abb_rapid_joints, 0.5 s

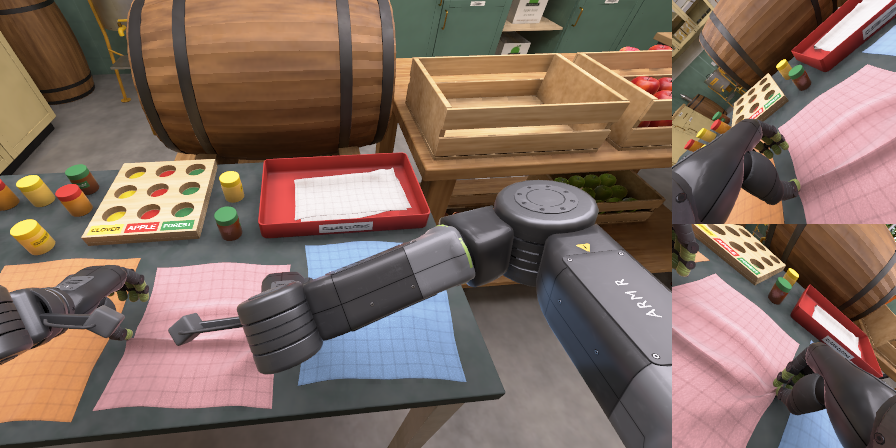R joints 83 8 -99 116 -141 95 -73, 372 71 17, 0 3 -100, 100 7 1, 0, tips 13 42 123, 22 51 126, 3 45 123, -13 47 122, -28 49 109. L joints 38 85 -51 138 37 -58 65, 386 303 40, 8 -3 -100, -100 2 -8, 46, tips 15 -16 125, 21 -77 125, 4 -77 125, -13 -78 122, -27 -80 109. Torso joints 249. Base. Head -3 42. Camera 113 -2 518, 69 -4 -73, -5 -100 1
T_ROB_R: MoveAbsJ [83.3,7.8,-99.1,116.4,-141.0,94.8,-73.4], vmax, fine, tool0;
T_ROB_R: g_MoveTo 0.0;
T_ROB_R: Set_thumb [13.4,41.5,122.8];
T_ROB_R: Set_index [22.5,50.7,125.8];
T_ROB_R: Set_middle [3.0,44.6,123.2];
T_ROB_R: Set_ring [-12.9,47.1,121.9];
T_ROB_R: Set_little [-28.0,49.5,108.7];
T_ROB_L: MoveAbsJ [37.8,84.6,-50.7,137.5,37.1,-57.8,65.1], vmax, fine, tool0;
T_ROB_L: g_MoveTo 46.5;
T_ROB_L: Set_thumb [14.9,-15.5,124.6];
T_ROB_L: Set_index [21.0,-76.6,125.3];
T_ROB_L: Set_middle [4.1,-77.4,125.2];
T_ROB_L: Set_ring [-12.6,-77.5,122.0];
T_ROB_L: Set_little [-27.4,-79.5,109.3];
Set_torso [249.0];
Set_base [0.0,0.0,0.0];
Set_head [-3.0,42.1];

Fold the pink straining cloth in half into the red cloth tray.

T_ROB_R: MoveAbsJ [83.1,7.8,-99.5,116.1,-141.2,94.7,-73.4], vmax, fine, tool0;
T_ROB_R: Set_thumb [18.7,68.0,109.3];
T_ROB_R: Set_index [18.5,30.4,116.1];
T_ROB_R: Set_middle [5.2,40.2,120.3];
T_ROB_R: Set_ring [-12.9,47.4,121.5];
T_ROB_R: Set_little [-27.9,50.3,108.7];
T_ROB_L: MoveAbsJ [37.7,83.3,-50.7,135.9,35.9,-57.0,64.8], vmax, fine, tool0;
T_ROB_L: g_MoveTo 44.4;
T_ROB_L: Set_thumb [14.9,-16.9,124.6];
T_ROB_L: Set_index [21.0,-76.2,125.2];
T_ROB_L: Set_middle [4.1,-75.4,124.7];
T_ROB_L: Set_ring [-12.6,-77.7,121.9];
T_ROB_L: Set_little [-27.3,-79.3,109.3];
Set_base [0.0,0.1,0.0];
